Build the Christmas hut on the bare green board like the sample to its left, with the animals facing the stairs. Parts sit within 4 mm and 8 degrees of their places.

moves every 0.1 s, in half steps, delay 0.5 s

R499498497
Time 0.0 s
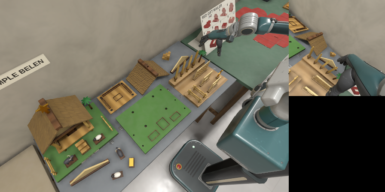C559 R591660421499600499426500567096t515488623i521606624m504606625r487607622l472604602e689611381

hold
Ri501500500r500489501l500498501
Ri502500500m501500500r500458494l502476507
Ri502500500m502500500r502437467l506446496
Rm502500500r503449447l507439468
Rr502477457l505461455
Rl501489465
Rr500500496l500500486
Rr500500498l501500497
R498500499r500500498l501500498
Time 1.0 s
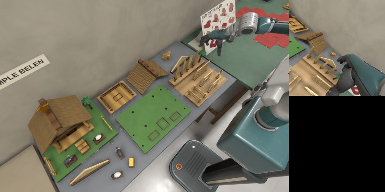C559 R591659421499600499426500567096t515488623i523605624m505606625r488562613l474577609e689611381

R499500506499500502500r500500498
R501498517499502506500r500500498e506522506
R503498533496502510500r500500498l500500498e510538511
R504502547495502511500e506552520
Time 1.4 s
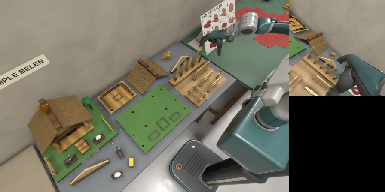C559 R591659421499600499426500567096t515488623i523606624m506606625r490539571l478538563e689611381

R502508558493500512500e502562527
R498516564492500514500r500501499l500501499e496572533
R492524570491498515500e485576540
R482532571492494514500e474576545
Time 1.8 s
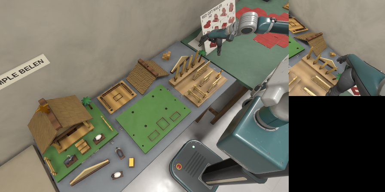C559 R591659423498600498426499568096t515488623i523606624m506606625r490539568l479538562e689612382

R468538570493490512500e460570553
R453544568492486509500e444568557
R439544564494482506500
R426544555498480503500e417552561
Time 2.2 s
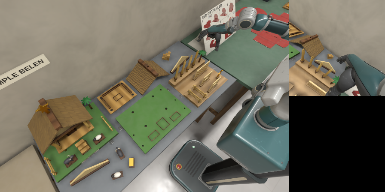C559 R591661434489599493427496568096t515488623i523606624m506606625r490539567l479539560e689625387

R417534547503478499500e411520556
R411520541507476497500e407500551
R411512534509476494500e403490546
R415502530512476491500e403486539
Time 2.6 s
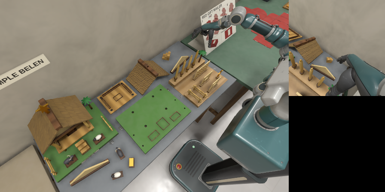C559 R584669449481597485423494563096t515488623i523606624m506606625r490540566l479539559e681640398

R425488526516478489500e411474529
R435480521516482489500
R445474517515484491500
R456474515515486491500
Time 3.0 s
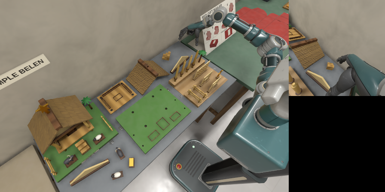C559 R567677460484597482413495549096t515488623i523606624m506606625r490540566l479539559e662647410

R467474512514490492500
R480480506510494495500e474458500
R490488501
R498492499503500499500
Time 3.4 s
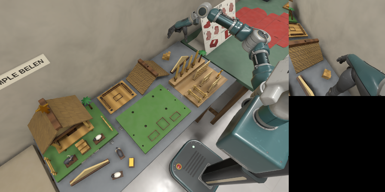C559 R551675466493599489406497534096t515488623i523606624m506606625r490540566l479539559e642643416

R499500497
hold
hold
hold
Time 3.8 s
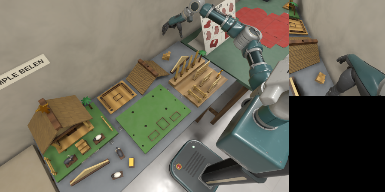C559 R543671470499600498404500526096t515488623i523606624m506606625r490540566l479539559e632638418

hold
R501496494
hold
R501496494
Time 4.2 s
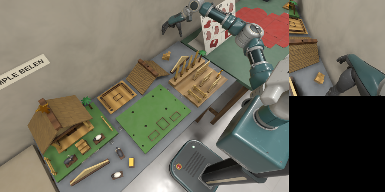C559 R543670470500600499404500526096t515488623i523606624m506606625r490540566l479539559e632635417

hold
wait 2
R500514496t500505501i500491501m500494500
R499536497t500511501i500486501m500489500
R499568497t500512501i501486500m500488500
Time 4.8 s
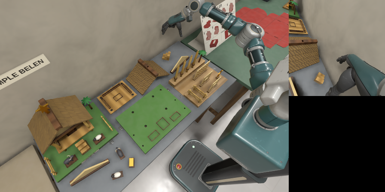C559 R543670470500600499404500526096t515488623i523606624m506606625r490540566l479539559e632635417

R499590497t500513500i501489500m500488500
R499604497502500501500t500512500i500488500m500488500
R499604497t500513500i500487500m500488500e499534502
R500594496t500513500i500490500m500488500e494534501
R500576496m500494500e493532500
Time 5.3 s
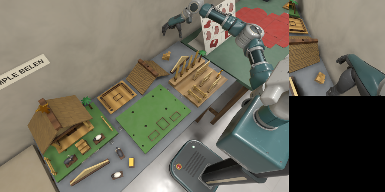C559 R543673470500600499404500526090t515493624i523597626m506601625r490540566l479539559e633637417

R500554496t500503500m500495500e493522500
R499534497t500502500m500496500e494516499
R499514497t500505499i499496499m500496499r500500499
Rt500501500i500499500m500499500r500500499
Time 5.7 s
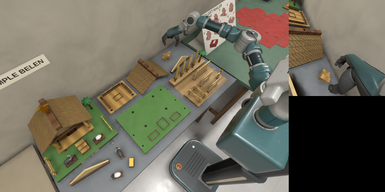C559 R543694470500600499404500526059t515509624i524581625m506585625r490540566l479539559e634645417

Ri500501500r501500500
Rr500500501
Rt500502500i500498500m500497500
R501506498t500505500i500496500m500495500
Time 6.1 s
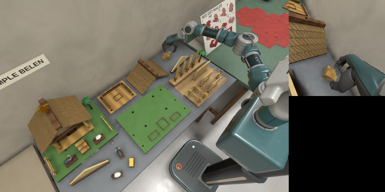C559 R543707470499600499404499526044t515517624i524575625m506577625r490540566l479539559e633649417

R501516498501498498500i500496500m500495500
R500526500t500504500i500496500m500495500
R500528500t500504500i500496500m500495500
R501524498t500504500i500496500m500495500
R502514497t500504500i500496500m500495500
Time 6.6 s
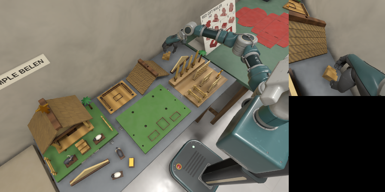C559 R543707470499600499404499526040t515519624i524574625m506574625r490540566l479539559e633650417

R500504496502500501500t500504500i500496500m500495500
Rt500504500i500496500m500495500
Rt500504500i500496500m500495500
Rt500504500i500496500m500495500
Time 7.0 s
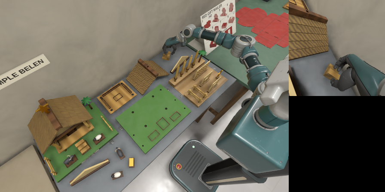C559 R543713470500600500403500526028t515525624i524569625m506567625r490540566l479539559e632652417

Rt499500500i500495500m500499500
Ri500495500
Rt500505499i500499500m500497499r500500499
Rt501513497i499498499m500494498r500500497l500500498
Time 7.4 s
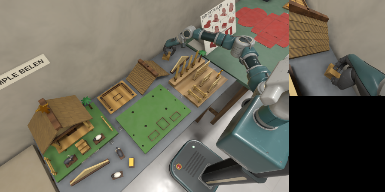C559 R543715470500600500403499526018t515529624i524564625m506561625r490540566l479539559e632653417

Rt502518495i499496498m500492497
R499498497t502517494i499494497m500492496r500500497l501500497
Rt501516495i499493497r500500498
Rm499491496l501499498
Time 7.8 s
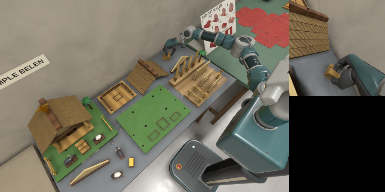C559 R543714470500600500403499526016t515529625i524560626m506560626r490540566l479539559e632653417

hold
Rl501499498
hold
hold
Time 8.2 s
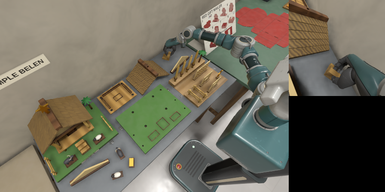C559 R543715470500600500403500526013t516532624i524561625m507559626r490540563l479539557e632653417

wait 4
R500490496
R500480496
R500460493500498500500
R500444486500494500500
R495438466500482500500
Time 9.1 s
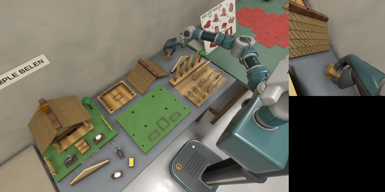C559 R543715470500600500403500526013t516532624i524560625m506559625r490540562l480538554e632653417

R492444448498472499500e506478501
R488456436497466501500
R488464432497464501500
R489468427497462501500
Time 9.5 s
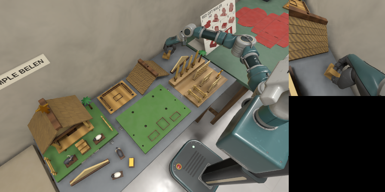C559 R543709470500600500403500525013t516532624i524560625m506559625r490540562l480538554e633651417

R489468427499460502500
R487468426499460502500
R486468428497460501500
R486466428497460501500
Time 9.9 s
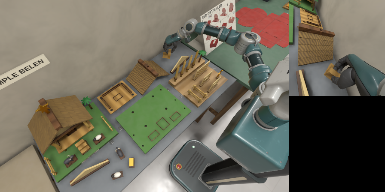C559 R541699459499600499400499505013t516532624i524560625m506559625r490540562l480538554e635647417

R488468429497462501500
R489468427497462501500e482490503
R489468427497462501500e480492502
R487470426497460501500e475490503
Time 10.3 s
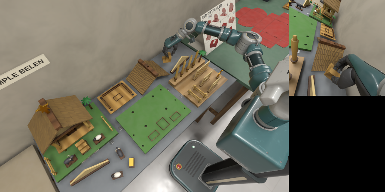C559 R539693444499600498403499477013t516532624i524560625m506559625r490540562l480538554e636647417

R488476429497460501500
R488482429497462501500
R488486429497462501500
R489494427498462499500
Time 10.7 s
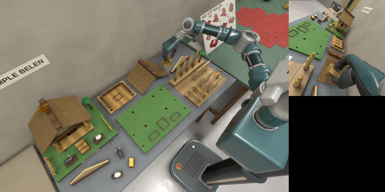C559 R537686430499600496413498450013t516532624i524560625m506559625r490540562l480538554e633645417

R486498428498460499500
R486504428498460499500
R486508428497462498500
R489512427498462499500
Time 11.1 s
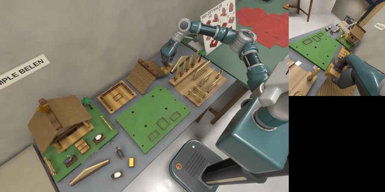C559 R534681415500600495431496428013t516532624i524560625m506559625r490540562l480538554e628644418

R489514427498462499500e454502495
R488514429499462497500
R486512428499460497500
R487516426498460499500
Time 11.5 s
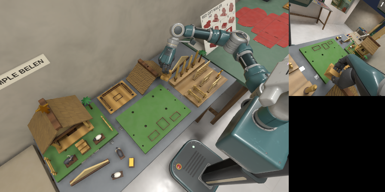C559 R532682401502600494454496411013t516532624i524560625m506559625r490540562l480538554e620645418

R487514426498462499500
R488514429498462499500
R488514429498462499500
R488516429499462497500e438506475
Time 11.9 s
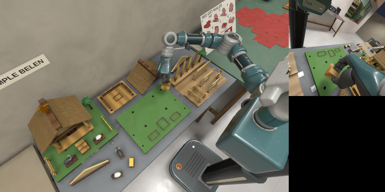C559 R530685386505600494480495402013t516532624i524560625m506559625r490540562l480538554e611646416

R486514428499462497500e435502472
R487514426498460499500
R489514427498460499500
R488514429498462499500
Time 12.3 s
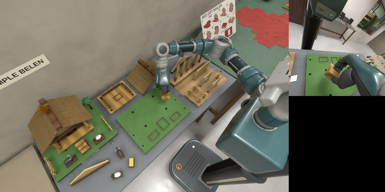C559 R528688371507600495508494401013t516532624i524560625m506559625r490540562l480538554e599649413

R488514429499462497500
R489518430499464497500
R489524434498466499500e448508456
R491538450500474500500
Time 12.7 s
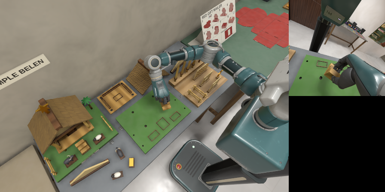C559 R525691356510599496536493407013t516532624i524560625m506559625r490540562l480538554e586650407

R495548466500482500500
R499544483500490500500
R500532493
R499516497
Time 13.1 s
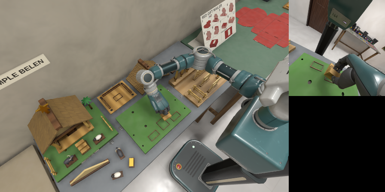C559 R523695342512599498559491420013t516532624i524560625m506559625r490540562l480538554e573653398

hold
hold
hold
hold
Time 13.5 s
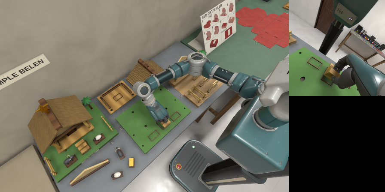C559 R522703336512599500569491428013t516532624i524560625m506559625r490540562l480538554e567657392

hold
R500500500
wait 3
R501500498
R500504500498498499500
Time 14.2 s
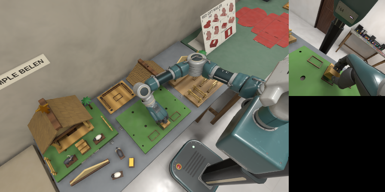C559 R522705336512599500568491428013t516532624i524560625m506559625r490540562l480538554e567658391

R498506499497496501500
R497508498497494501500
R498506499
hold
R501502498
R499504497
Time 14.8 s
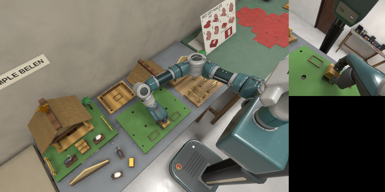C559 R522706337512599499569490428013t516532624i524560625m506559625r490540562l480538554e567658391

R499506497
R501504498
R499504497
R494502499
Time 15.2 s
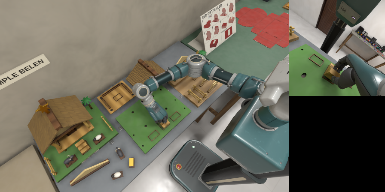C559 R521707337512599498571490430013t516532624i524560625m506559625r490540562l480538554e566659391

R492502497499498502500
R498502499500498507500
R507506497502500513500
R513506498499500516500e521498523
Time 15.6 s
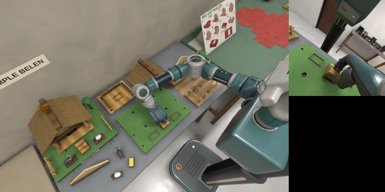C559 R521708337512599498571490430013t516532624i524560625m506559625r490540562l480538554e566659390

R513506498499500516500e523496524
R507504500500500512500
R504502498
R501502498
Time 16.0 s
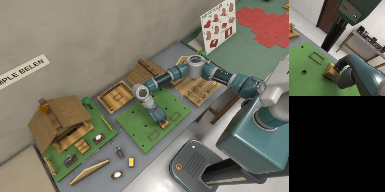C559 R520708337509600498572492431013t516532624i524560625m506559625r490540562l480538554e566660390

hold
hold
hold
R502500497
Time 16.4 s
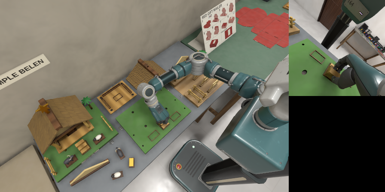C559 R522709337499600498572499430013t515532624i524560625m506559625r490540562l480538554e570659394

R502502497
R502506497
hold
R501498498
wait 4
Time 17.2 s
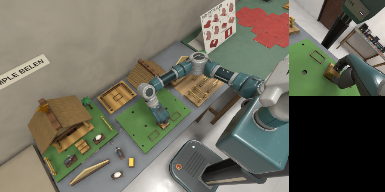C559 R522710337499600497572499430013t515532624i524560625m506559625r490540562l480538554e570659395

hold
Rt501512496i499495498m500494497l500499500
Rt500504499i500498499m500498499l500499500
Rt500499500i500501500m500501500l500501500
Rt500499500i500501500m500501500l500501500
Rt500498500i500502500m500502500
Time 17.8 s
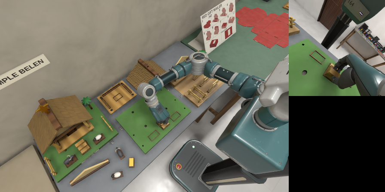C559 R522709337499600497572499430014t516531624i524561625m506559625r490540562l479537554e571659395

R501496498t500498500i500502500m500502500
R501480498t500495500i500506500m500507500r500500501l501500501
R501460498t500490500i500511501m500512500r500500502l501500502
R501428498t500488500i500514501m500515500
R501404498i500509500m500510500r500500502l500500502e493452503
R500388496r500500502e492442502
R500388496i500501500l500500502e492424502
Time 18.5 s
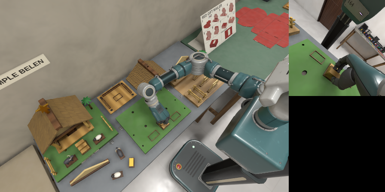C559 R522709337500600497572498430019t515528624i524563625m506562626r490540562l479538554e571659395

R500398496e496420500
R499412497e498432496
R499438497l500501501
R501466498
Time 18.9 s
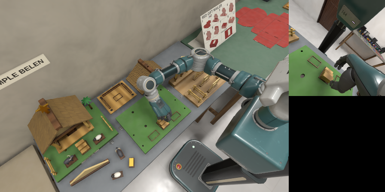C559 R522693337499600497572499430045t515517624i524577625m506577626r490540565l479538557e570653396

R501482498l500501501
hold
hold
hold
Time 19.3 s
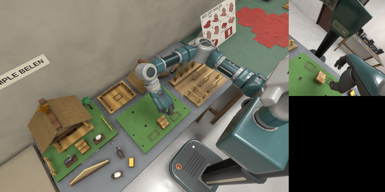C559 R522673337499600498572499430047t515515624i524577626m506577626r490540566l479538558e569637396

hold
hold
R499500497
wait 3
R500498496e500498500
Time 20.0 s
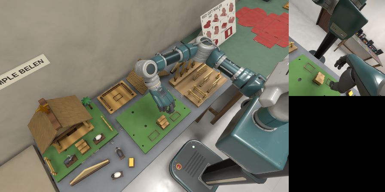C559 R522669337500600498572499430047t515515624i524577626m506577626r490540566l479539559e569635395

R500486496e500486500
R501470498e500472500
R501454498e500462500
R501448498e498456499
R500450496e498454499
R500454496e498454499
R499452497e500454500
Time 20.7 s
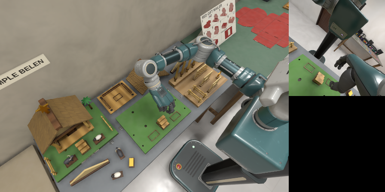C559 R522668337500600498572498431047t515515624i524577626m506577626r490540566l479539559e569634395

R499452497e500452500
R499454497e500454500
R502458497e500456500
R502466497e500462500
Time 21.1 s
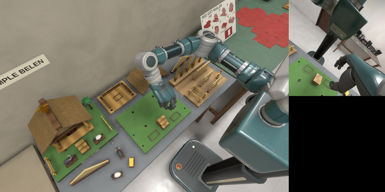C559 R522658337500600498572499430047t515515624i524577626m506577626r490540566l479539559e569625395

R501478498e499474502
hold
Re500500500
hold
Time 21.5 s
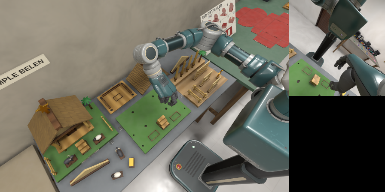C559 R522648337500600498572499430047t515515624i524577626m506577626r490540566l479539559e569615395

hold
R500498496
B499503501
B498511504
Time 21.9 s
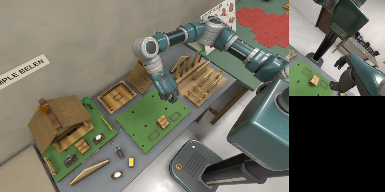C559 R522643337500600498572499431047t515515624i524577626m506577626r490540566l479539559e569609395

B495523509
B492535513
B489545517
B488553520
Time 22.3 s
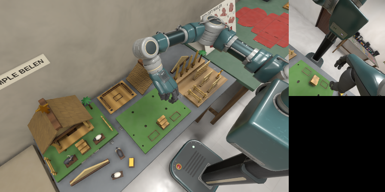C559 R522644337500600498572499430047t515515624i524577626m506577626r490540566l479539559e569609395

B486559523
B485561524
B485561524
B486559523
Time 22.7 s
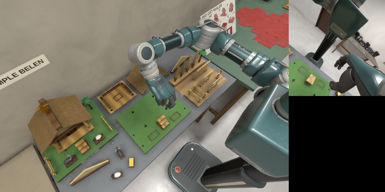C559 R518644329500600497573498432047t515515624i524577626m506577626r490540566l479539559e562609387

B488555521
B489548518
B491539515
B494528511
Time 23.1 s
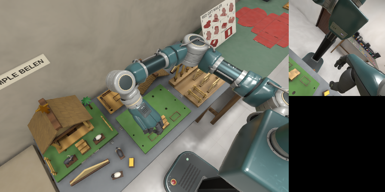C559 R503644300500600498578499437047t515515624i524577626m506577626r490540566l479539559e545609362

B497516506
hold
hold
hold
